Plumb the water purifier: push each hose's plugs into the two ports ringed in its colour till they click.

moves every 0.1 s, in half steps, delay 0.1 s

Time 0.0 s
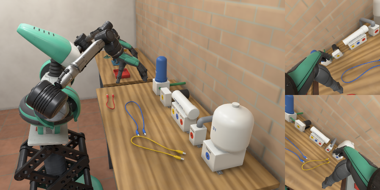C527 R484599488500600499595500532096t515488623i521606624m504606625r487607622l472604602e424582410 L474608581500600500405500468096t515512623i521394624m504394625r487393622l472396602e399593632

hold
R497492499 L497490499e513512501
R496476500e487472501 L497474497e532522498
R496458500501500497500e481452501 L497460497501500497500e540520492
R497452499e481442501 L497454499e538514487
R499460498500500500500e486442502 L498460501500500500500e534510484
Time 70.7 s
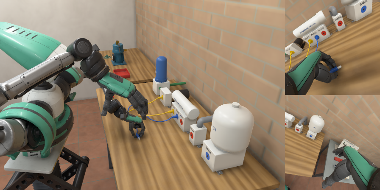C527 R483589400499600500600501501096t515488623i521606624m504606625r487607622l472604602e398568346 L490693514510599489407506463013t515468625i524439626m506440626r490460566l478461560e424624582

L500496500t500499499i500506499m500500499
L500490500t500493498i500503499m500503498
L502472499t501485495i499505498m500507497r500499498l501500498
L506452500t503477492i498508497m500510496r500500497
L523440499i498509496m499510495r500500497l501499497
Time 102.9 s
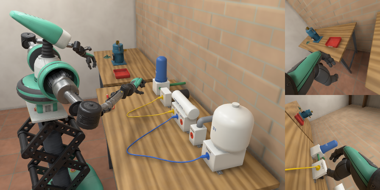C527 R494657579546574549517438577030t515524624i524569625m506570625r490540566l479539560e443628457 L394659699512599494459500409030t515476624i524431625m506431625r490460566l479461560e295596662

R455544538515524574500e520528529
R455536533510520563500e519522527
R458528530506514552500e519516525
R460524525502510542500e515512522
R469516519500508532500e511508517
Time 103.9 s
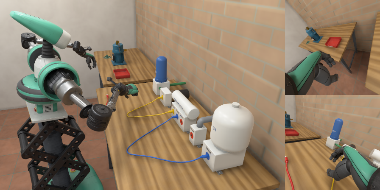C527 R476670590496585552572467561030t515524624i524569625m506570625r490540566l479539560e450635466 L394659699512599494459500409030t515476624i524431625m506431625r490460566l479461560e295596662

hold
hold
R486504519496506500500
R468506539490514502500
R449508560484522502500
R440508572479528502500
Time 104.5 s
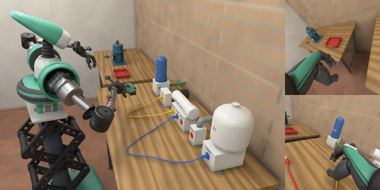C527 R472671595498588548577470557030t515524624i524569625m506570625r490540566l479539560e451639471 L394659699512599494459500409030t515476624i524431625m506431625r490460566l479461560e295596662

R435510580479530502500e521574647
R433510581478530505500e511556660
R433512581478530505500e498540667
R433514579476528505500
R435520578479528506500
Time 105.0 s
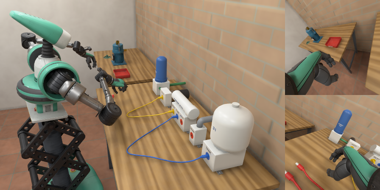C527 R454675617505596527592485537030t515524624i524569625m506570625r490540566l479539560e454658517 L394659699512599494459500409030t515476624i524431625m506431625r490460566l479461560e295596662

R439526572481526507500
R449532560483522507500
R459532547487516505500
R472526533491510504500e473496552
R481520523494506502500e483496533
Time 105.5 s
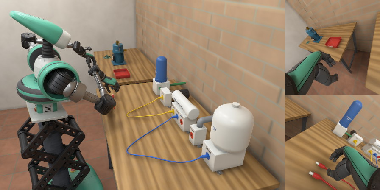C527 R442682631504599513597494522030t515524624i524569625m506570625r490540566l479539560e444660540 L394659699512599494459500409030t515476624i524431625m506431625r490460566l479461560e295596662

R492510512498504501500e491498515
hold
hold
hold
hold
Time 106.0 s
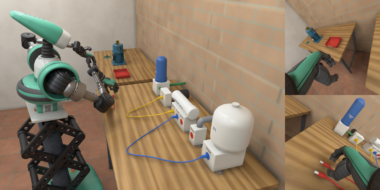C527 R440684633503599511598494519030t515524624i524569625m506570625r490540566l479539560e442659545 L394659699512599494459500409030t515476624i524431625m506431625r490460566l479461560e295596662

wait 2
R501506502t500502500i500499500m500499500
R504516505501502502500t501511498i500495499m500495499r500500498l500500498
R507526508t500502500i500499500m500499500r500501500l500500499
R508528510500502500500t501511498i499494499m500494499r500500498l500500498
R505526507t500495501i500502501m500501501r500500501l500500501
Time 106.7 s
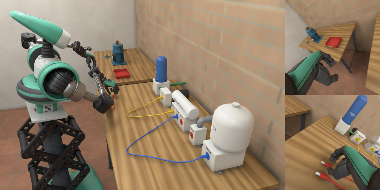C527 R442689634503599511598495518021t515531623i523566625m506566624r490540565l479539559e441660545 L394659699512599494459500409030t515476624i524431625m506431625r490460566l479461560e295596662

R501520504
R501514502
R500510500
R500506500
R500506500
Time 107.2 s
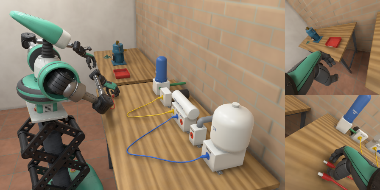C527 R442693635503599511598495518027t515526624i523568626m506567625r490540566l479539560e440661544 L394659699512599494459500409030t515476624i524431625m506431625r490460566l479461560e295596662

R500506500
R500506500
hold
hold
Rt500499501
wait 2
R500508500500502500500t500504500i500494500m500495500
Rt500505500
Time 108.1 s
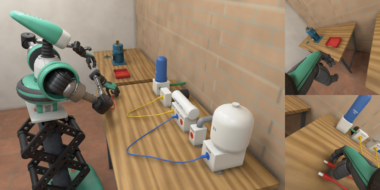C527 R442693635503599512598495518026t515527624i524568626m506567625r490540566l479539560e439661544 L394659699513599494459500409030t515476624i524431625m506431625r490460566l479461560e295596662

R500508500t501505500i500494500m500495500
R502508499499500498500t501505500i500494500m500495500
Rt501506500i500494500m500495500
Rt501506500i500493500m500495500
Rt501507500i500493500m500494500
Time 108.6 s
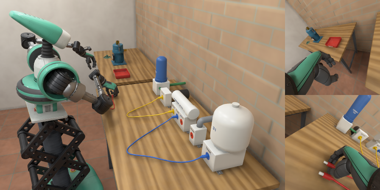C527 R441693635503599512598495518015t514529625i524559626m506560626r490540566l479539560e439661545 L394659699513599494459500409030t515476624i524431625m506431625r490460566l479461560e295596662

R504508500t501504499i500498499m500494499
R502504499t502512497i499495498m500497498r500500499l500500499
R502496499t502520493i498493496m500495496r500500497l500500497
R502472499t503526491i498490496m499492495l501500497
R506446498r500500497
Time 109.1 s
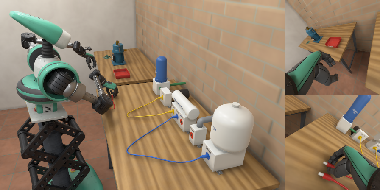C527 R441693635503599511598495517010t514531625i524556626m506557625r490540565l478539558e439661545 L394659699512599494459500409030t515476624i524431625m506431625r490460566l479461560e295596662

R516424485500504500500t503522492i497488495m499490495r500500497l501501498
R529414471500510500500l500500498
R547418455502514499500r500500497l500500498e534476484
R560432446503514501500r500500497l500500498e556458469
R566438439503516501500e583424454
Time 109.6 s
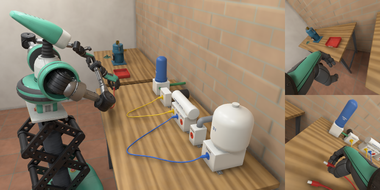C527 R449672628504599513599495510009t514532625i523556626m506557625r490540560l479540554e448654542 L394659699513599494459500409030t515476624i524431625m506431625r490460566l479461560e295596662

R570438437503518501500r500501498l500501498e585404448
R569440435501518502500e570408444
R567442436501518502500e552422442
R565446433501518502500r499501499l500501499e539436437
R562450425501518502500e531448432
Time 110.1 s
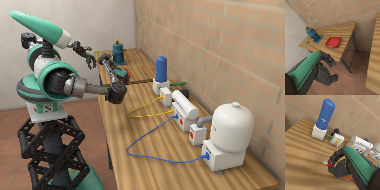C527 R467657611506599514600495494009t514532625i523556626m506557625r490541558l478541552e465632526 L394659699513599494459500409030t515476624i524431625m506431625r490460566l479461560e295596662

R557462417503518501500e522458422
R551476408502518499500r500501499e516456412
R546486401502518499500e509446399
R541494399502518499500e500442394
R540496397501518502500e490446396
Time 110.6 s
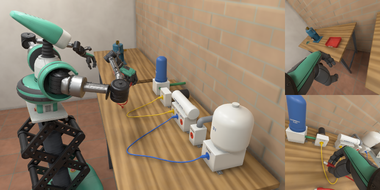C527 R481650588508598516597496477009t514532625i523556626m506557625r490542556l478542551e469619501 L394659699513599494459500409030t515476624i524431625m506431625r490460566l479461560e295596662

R540496397501518502500e480466402
R539496400503518501500e472486404
R537496405502516499500
R524498441500510500500
R507498480
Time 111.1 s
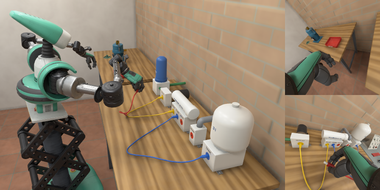C527 R491649564510598517593497464009t514532625i523556626m506557625r490542556l478542551e463615481 L394659699512599494459500409030t515476624i524431625m506431625r490460566l479461560e295596662

R500500500
hold
hold
R517498456500508500500
R535496415502516499500
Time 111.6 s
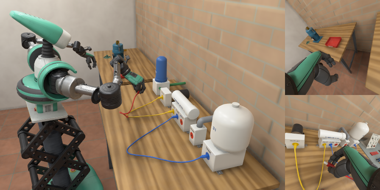C527 R492649561510598516592497462009t514532625i523556626m506557625r490542556l478542551e462615479 L394659699512599494459500409030t515476624i524431625m506431625r490460566l479461560e295596662

R540496395502518499500
R538496396502518499500
R539496398502518499500
R539496400502518499500
R539502398502520499500
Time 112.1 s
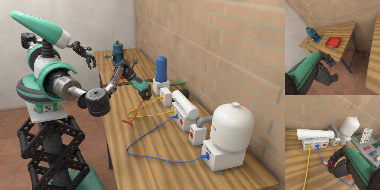C527 R503648534514598516585497447009t514532625i523556626m506557625r490542556l478542551e447613458 L394659699513599494459500409030t515476624i524431625m506431625r490460566l479461560e295596662

R536508397504522499500
R534514398504524499500t502521493r500501499
R532520398504526499500
R533524400501528497500
R533526400501528497500e468500479
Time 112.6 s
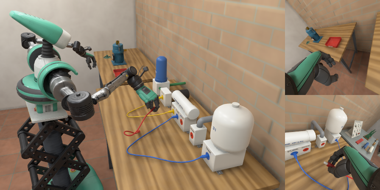C527 R512651509517597516573498432009t514532625i523556626m506557625r490543556l478542551e435610449 L394659699513599494459500409030t515476624i524431625m506431625r490460566l479461560e295596662

R531526401503528497500
R532528403503530497500
R541540419503532497500
R550554443503534497500
R556566488503532497500
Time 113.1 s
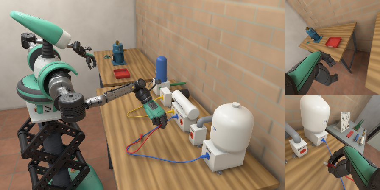C527 R521659484524596514552499414009t513532625i523556626m506557625r490543556l478542551e430610446 L394659699513599494459500409030t515476624i524431625m506431625r490460566l479461560e295596662

R557574529501528497500
R559572550500524496500
R558566552500520496500
R552554544499512498500e560526562
R548540533499506498500e545518553
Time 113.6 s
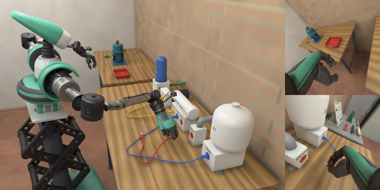C527 R538679489529595508528500404009t513532625i523555625m506557625r490543556l478542551e451619462 L394659699512599494459500409030t515476624i524431625m506431625r490460566l479461560e295596662

R541526520e534510542
R528520510500502500500
R515506505
hold
Rt504522493i498489496m500489495
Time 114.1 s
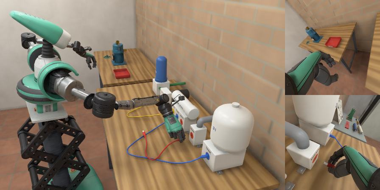C527 R546685493530595508526500403009t513532625i523555625m506557625r490543556l478542551e456620469 L394659699512599494459500409030t515476624i524431625m506431625r490460566l479461560e295596662

hold
hold
hold
hold
R515494505497504510500
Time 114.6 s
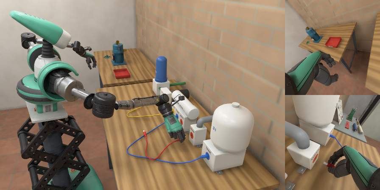C527 R546685493530595508526500403009t513532625i524555626m507557625r490543556l478542551e456620469 L394659699512599494459500409030t515476624i524431625m506431625r490460566l479461560e295596662

R530490510496510521500
R536488515495512526500
R536490514495512526500
R521492509498508516500
hold
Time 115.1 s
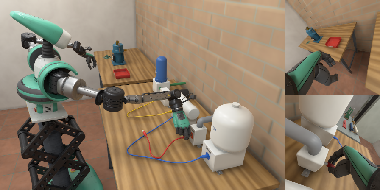C527 R553683496511599503518501402009t513532625i524555626m507557626r490543556l478542551e465622487 L394659699512599494459500409030t515476624i524431625m506431625r490460566l479461560e295596662

hold
R499498498t505522492m499489494
hold
R503500501
R504500500
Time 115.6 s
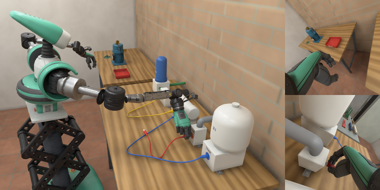C527 R553683496511599503517501402009t514532625i524555626m507557625r490543556l478542551e465622487 L394659699512599494459500409030t515476624i524431625m506431625r490460566l479461560e295596662

R506500500
R509498501
R507498501
hold
hold
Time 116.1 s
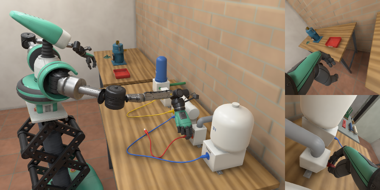C527 R554683496511599502517501401009t513532625i524555626m507557625r490543556l478542551e466622489 L394659699513599494459500409030t515476624i524431625m506431625r490460566l479461560e295596662

R498500501
R493500499
hold
R498498501
hold
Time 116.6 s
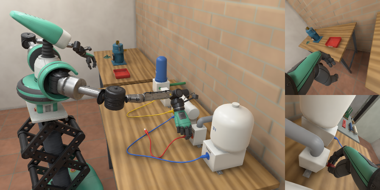C527 R554683496511599503517501402009t514532625i524555626m507557625r490543556l478542551e465622488 L394659699512599494459500409030t515476624i524431625m506431625r490460566l479461560e295596662

R503498501
R504498500
R507498501
hold
hold
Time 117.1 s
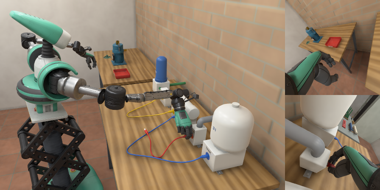C527 R554682496511599503517501401009t513532625i524555626m507557625r490543556l478542551e466622489 L394659699513599494459500409030t515476624i524431625m506431625r490460566l479461560e295596662

Rt506522492
hold
hold
R498500501
R493500499
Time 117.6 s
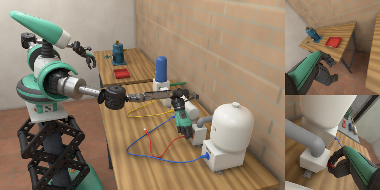C527 R554682496511599503517501401009t514532625i524555626m507557625r490543556l478542551e466622489 L394659699513599494459500409030t515476624i524431625m506431625r490460566l479461560e295596662

R495502498
hold
R500502500
R503500501
R505500502
